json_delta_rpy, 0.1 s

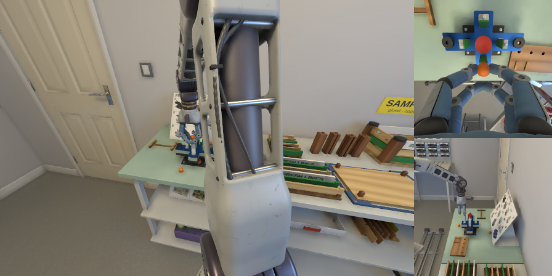R 693 -287 164, 0 -1 -100, -88 -47 0, 14, tips 19 -13 146, 18 16 146, -18 5 143, -18 -5 143. Base. Head -52 31. Camera 295 119 511, 52 -68 -51, -79 -61 0

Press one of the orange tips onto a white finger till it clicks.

{"arm": {"position": {"x": 0.1, "y": 0.1, "z": 1.4}, "grip": 0.00}}
